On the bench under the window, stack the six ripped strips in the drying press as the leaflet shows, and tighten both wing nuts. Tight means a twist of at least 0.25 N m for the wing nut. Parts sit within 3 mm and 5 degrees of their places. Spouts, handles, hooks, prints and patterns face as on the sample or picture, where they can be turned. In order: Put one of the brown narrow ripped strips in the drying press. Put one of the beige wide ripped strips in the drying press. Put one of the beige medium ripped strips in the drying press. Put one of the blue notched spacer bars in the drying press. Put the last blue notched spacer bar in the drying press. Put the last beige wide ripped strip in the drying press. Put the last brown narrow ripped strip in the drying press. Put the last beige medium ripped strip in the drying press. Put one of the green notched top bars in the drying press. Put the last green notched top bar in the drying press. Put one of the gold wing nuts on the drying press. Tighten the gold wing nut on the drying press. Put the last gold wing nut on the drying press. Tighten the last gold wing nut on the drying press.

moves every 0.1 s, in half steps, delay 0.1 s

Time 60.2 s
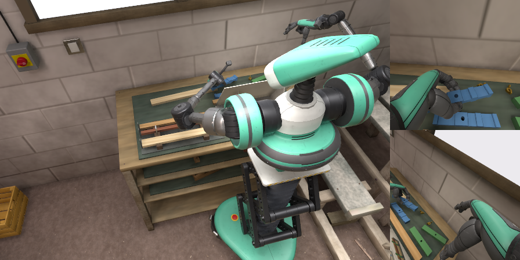C549 R616696567470595509443475578096t515488623i524605624m506606625r490540566l479539560e687697483 L524760564549581533559497419023t513473624i524436626m507434625r490457556l478459551e475714455

L435472457492462497500t504474491i498513496m498512495
L436472455494462498500
L440474453497464498500
L444476451498464499500t505472490i498514495e475486467
L451480449497462500500e477486471
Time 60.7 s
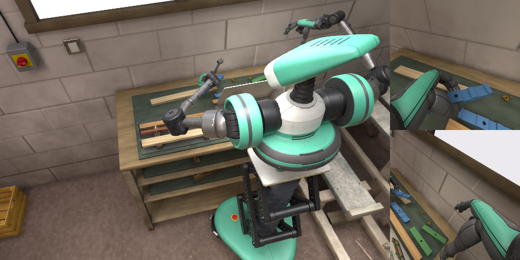C549 R616696567470595509443475578096t515488623i524605624m506606625r490540566l479539560e687697483 L508753554539581544582493443024t514473624i524435626m506434625r490457556l478459551e467712445

L454480448497462500500
L456484445499462502500t504471490i498515495m500513495
L456482445499464502500
L459484445498464503500
L458482446498462503500
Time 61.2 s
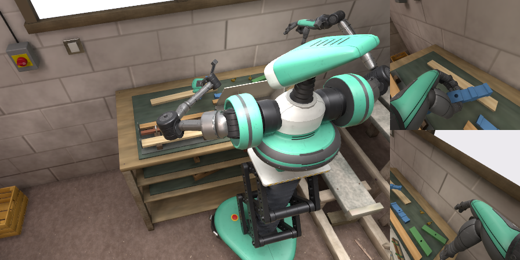C549 R616696567470595509443475578096t515488623i524605624m506606625r490540566l479539560e687697483 L495747540522581554596493472023t514473624i524435625m506434625r490457556l478459551e462709437

L459484445499462502500
L461486449499464502500
L465486454499468502500
L472490464499474502500
L481494476497482500500e495490496
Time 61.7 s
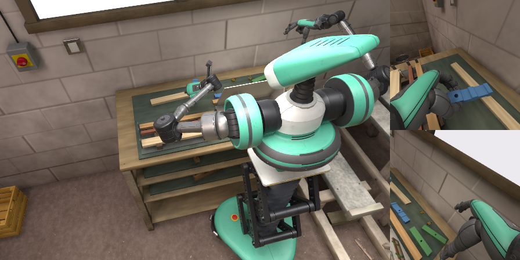C549 R616696567470595509443475578096t515488623i524605624m506606625r490540566l479539560e687697483 L485743528503581558600495502023t514473624i524435625m506434625r490457556l478459551e460708432

L490496487497490500500
L496498495
hold
hold
hold
B499500500
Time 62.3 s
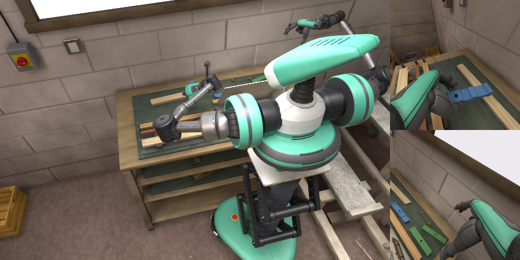C549 R616696567470595509443475578096t515488623i524605624m506606625r490540566l479539560e687697483 L483743525499582557600495509023t514473624i524435625m506434625r490457556l478459551e459706432

B491500500
B476499500
B459498500
B448497499
B445497499
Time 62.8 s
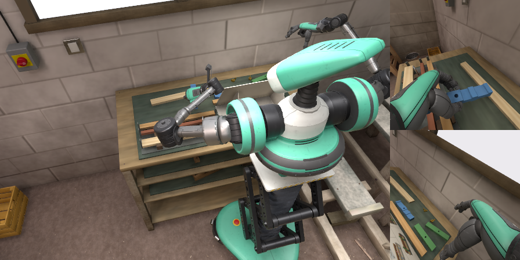C549 R618697558470595508443476579096t515488623i524605624m506606625r490540566l479539560e689697475 L485744516499583556599495509023t514473624i524435625m506434625r490457556l478459551e461706424

B450497499
B463498500
L496506512500500500500 B481499500
hold
hold
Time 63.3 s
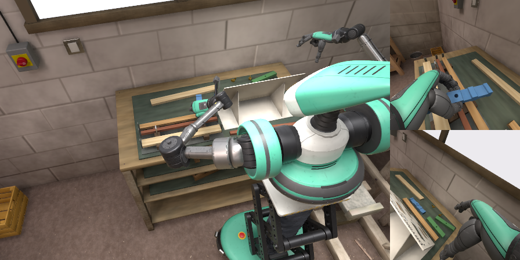C549 R625695536470595510444474578096t515488623i524605624m506606625r490540566l479539560e695697454 L491742495499581558600495508023t514473624i524435625m506434625r490457556l478459551e467706403

hold
hold
hold
hold
hold
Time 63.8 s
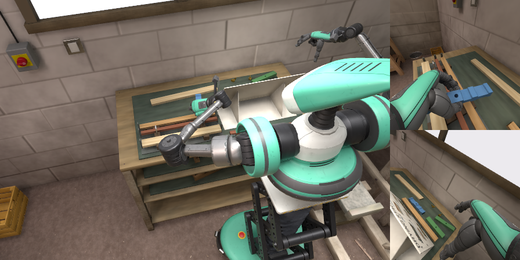C549 R625696538470595509443475578096t515488623i524605624m506606625r490540566l479539560e695697455 L491743497499582558600495508023t514473624i524435625m506434625r490457556l478459551e467706403

hold
hold
L500500500
L504500495500498500500
L511510486500488503500
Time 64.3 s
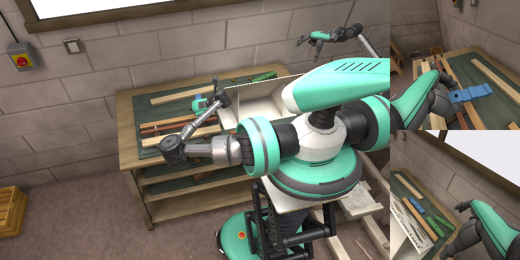C549 R624696538470595509443475579096t515488623i524605624m506606625r490540566l479539560e695697455 L491743497499582558600495509023t514473624i524435625m506434625r490457556l478459551e467706403

L518520479502480504500
L522526477504476505500
L521522478502478504500
L512512487500486503500
hold
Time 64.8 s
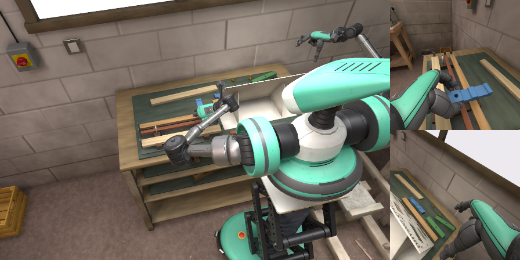C549 R624696538470595509443475579096t515488623i524605624m506606625r490540566l479539560e695697455 L495748492487581558597498525023t514473624i524435625m506434625r490457556l478459551e471712407

hold
L500502500
L500506500
L500508500
L500508500
L500510500
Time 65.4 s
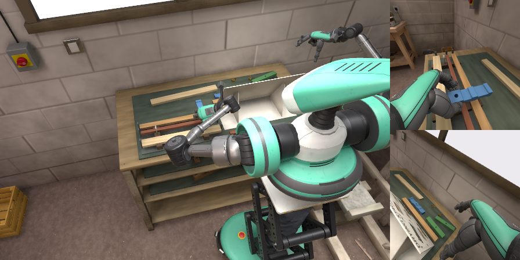C549 R624696538470595509443475579096t515488623i524605624m506606625r490540566l479539560e695697455 L495749492486581558597498526023t514473624i524435625m506434625r490457556l478459551e472713408

L500512500
hold
hold
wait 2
L500498500500498500500
L500508500
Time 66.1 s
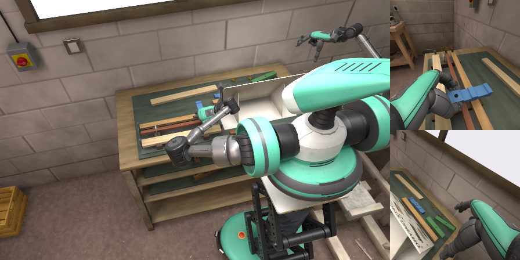C549 R624696538470595509443475579096t515488623i524605624m506606625r490540566l479539560e695697455 L495751492486581558597498525023t514473624i524435625m506434625r490457556l478459551e472714407

L500522500
L501536498
L501538498
L501540498
L500538500t505472490i497516495e503506500
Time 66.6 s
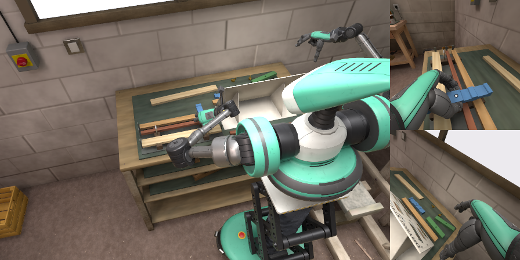C549 R624696538470595509443475579096t515488623i524605624m506606625r490540566l479539560e695697455 L495757492486581557596498526023t514473624i524435625m506434625r490457556l478459551e473716407

L500534500
L500522500
L500512497
L501506496
L500502497
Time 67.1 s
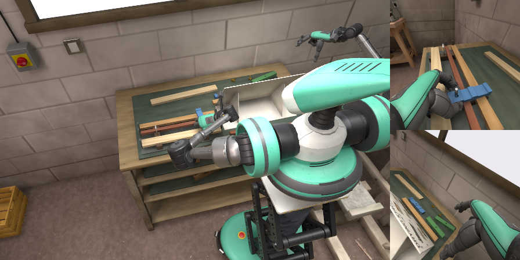C549 R624696538470595509443475579096t515488623i524605624m506606625r490540566l479539560e695697455 L495764492486581557596498526024t515473624i524435626m506435625r490457556l478459551e474717407

L500502503
hold
L499502502
hold
L501502498
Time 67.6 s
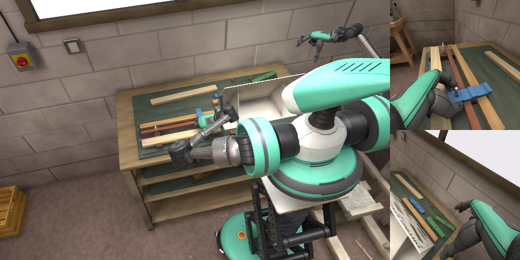C549 R624696538470595509443475579096t515488623i524605624m506606625r490540566l479539560e695697455 L495765492486581557596498526023t515473624i524435626m506435625r490457556l478459551e474718407

hold
Lt503472490i498515495
hold
L500500500500502500500
L498500499500508500500
L498500499500512500500
hold
